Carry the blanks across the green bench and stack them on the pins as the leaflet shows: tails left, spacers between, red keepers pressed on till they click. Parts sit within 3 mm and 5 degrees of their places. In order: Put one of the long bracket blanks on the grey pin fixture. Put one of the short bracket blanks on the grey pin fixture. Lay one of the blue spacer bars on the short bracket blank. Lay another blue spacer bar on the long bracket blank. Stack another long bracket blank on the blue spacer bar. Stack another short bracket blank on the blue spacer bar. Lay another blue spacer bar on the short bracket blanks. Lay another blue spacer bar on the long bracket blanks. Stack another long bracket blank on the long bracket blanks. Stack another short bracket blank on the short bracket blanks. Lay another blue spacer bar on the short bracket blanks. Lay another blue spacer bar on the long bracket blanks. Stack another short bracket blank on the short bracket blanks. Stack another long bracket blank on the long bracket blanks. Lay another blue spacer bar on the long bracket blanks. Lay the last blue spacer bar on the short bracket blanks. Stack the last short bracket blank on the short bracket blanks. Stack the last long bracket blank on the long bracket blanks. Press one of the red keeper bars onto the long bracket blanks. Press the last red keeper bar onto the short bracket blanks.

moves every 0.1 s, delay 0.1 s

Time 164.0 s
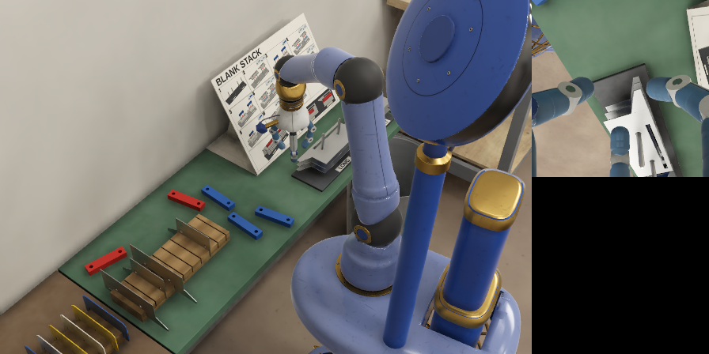C544 R515808591504600502501498600050t500467647i529517647m471516646e545707528

R480519454499517502500
R483527459500517502500
R488535471500517502500
R494540483499515502500
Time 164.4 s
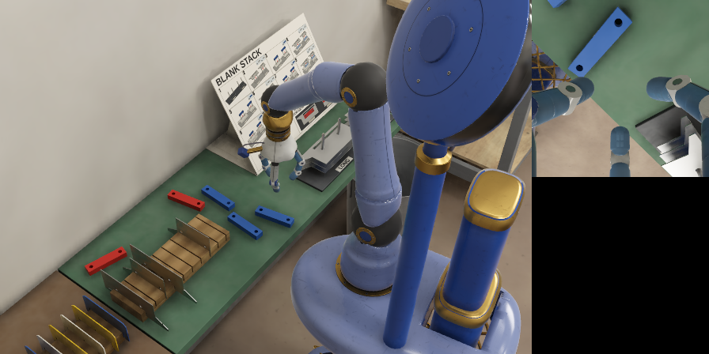C544 R506817572502600501527498596050t500467647i529517647m471516646e547705522

R497534493499511502500
R500522498500507502500
R501510499500504501500
hold
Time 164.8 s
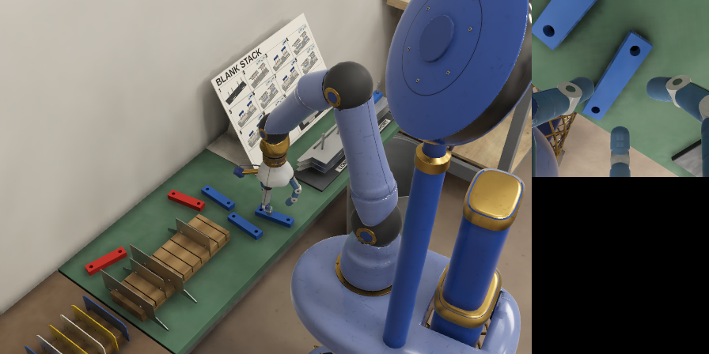C544 R504831567500600500544500590050t500467647i529517647m471516646e539708526

R500500501
hold
R500501500
R500509500
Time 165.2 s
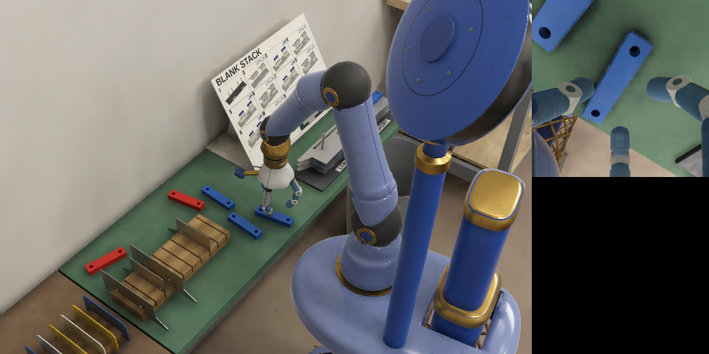C544 R505832567500600500545500589050t500467647i529517647m471516646e539708527

R501517500t500503500i498499500m502499500
R501519501t500505500i496498500m504498500
R501516500t500505500
R500510499t500505500i496498500m504498500
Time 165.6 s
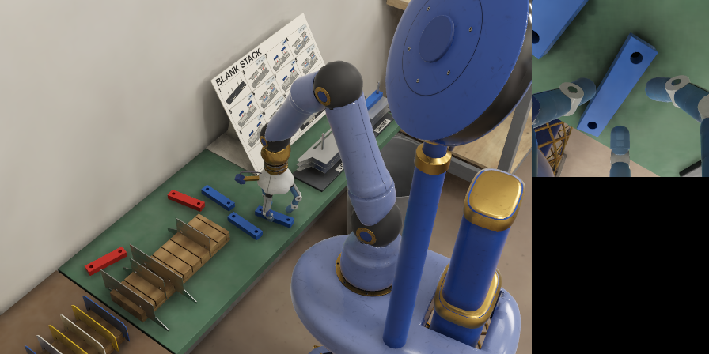C544 R505838567500600500545500589046t500469647i527516647m473515646e534710530

Rt500505500i496497500m504498500
Rt500505500i496497500m504498500
Rt500505500i496497500m504498500
Rt500500499i498499500m504498500
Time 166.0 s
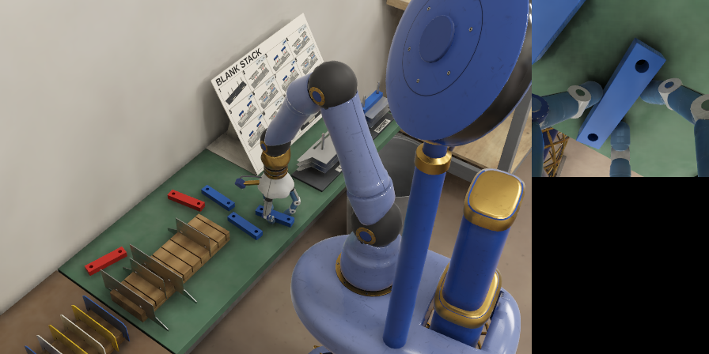C544 R505840567500600500545500589036t500475647i523513647m477513646e533711531

Rt500500499i500500499m504497500
Rm504497500
Rt500503499i497498499m501498499
Rt500507498i492495498m506496497
Rt500512496i487492495m511493494
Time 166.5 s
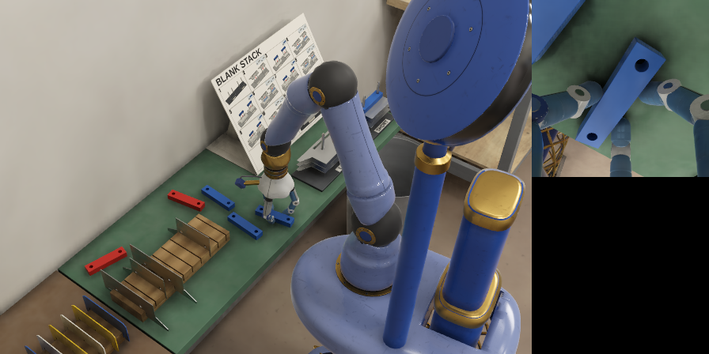C544 R505840567500600500545500589032t500475647i521513646m481512647e533711531

R500498500t500512495i487492494m512492493
R500490500t500513495i491492495m510492495
R500481500i496492498m504492498
R500475500t500512496i499492499m501492499
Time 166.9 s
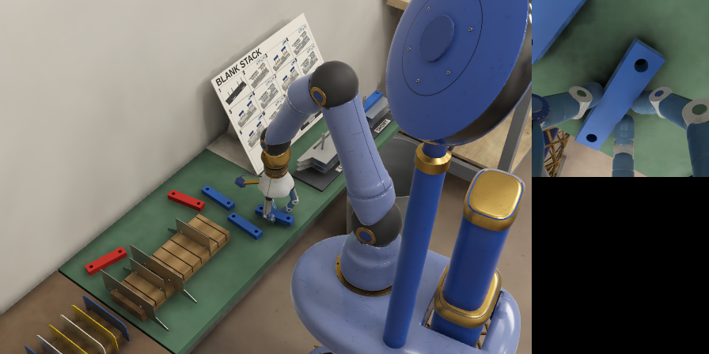C544 R505837567500600500545500590021t500476646i512511643m489511643e536709529

R500474500500500500500i495493497m505493497
R500483500
hold
R500500501
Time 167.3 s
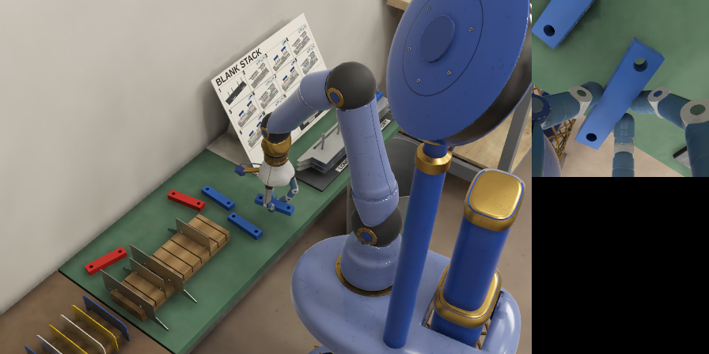C544 R505829567499600501545500589021t500476647i512511644m489510644e541707525

hold
R500498500500499500500
R500491500500496500500
R500482501500492500500
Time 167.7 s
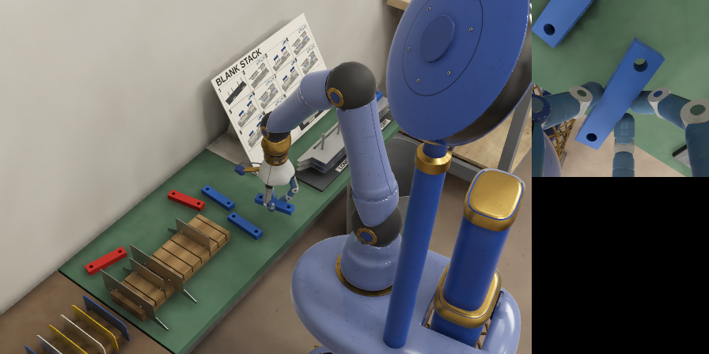C544 R505829567500600501544500590021t500476647i512511644m489511644e541707525

R501472504500488500500
R502466509499484500500
R504466519499482499500
R506470528499482499500
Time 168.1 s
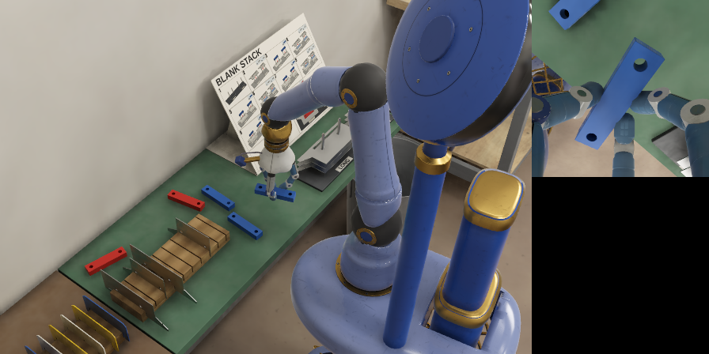C544 R505818569499600500528500596021t500476647i512511644m489511644e548705521

R508477534499482500500
R510482536499482500500
R512484537500481499500
R515485537500481499500
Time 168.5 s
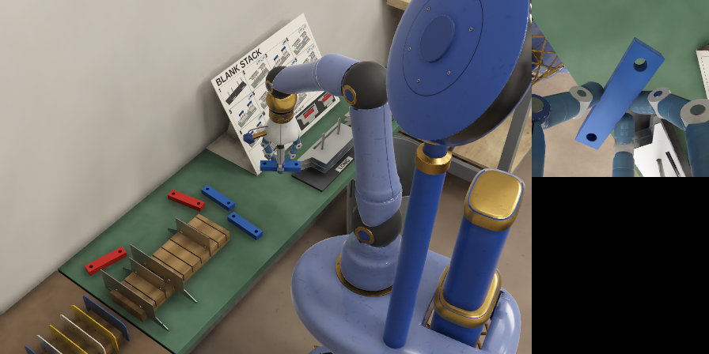C544 R509807582499600499500501600021t500476647i512511644m489511644e548706524

R518487536500482500500
R520489536500482500500
R522490535500481500500
R525492533500481499500
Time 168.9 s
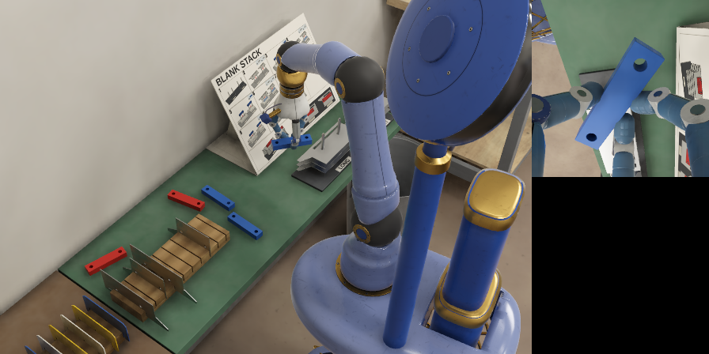C544 R516801598500600499473501596021t500476647i512511644m489511644e545707530

R527494532500482499500
R529495530500482500500
R531496529500481500500
R532499526500481500500
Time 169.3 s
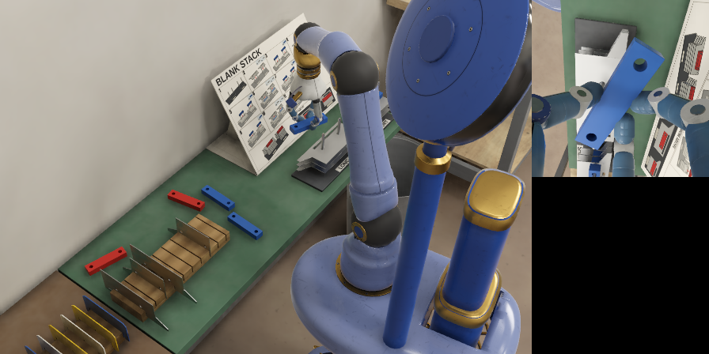C544 R529797614501600498444502583021t500476647i512511644m489511644e544711541

R529507523500482500500
R525514519500483499500
R516518512500487499500
R506517505501491500500
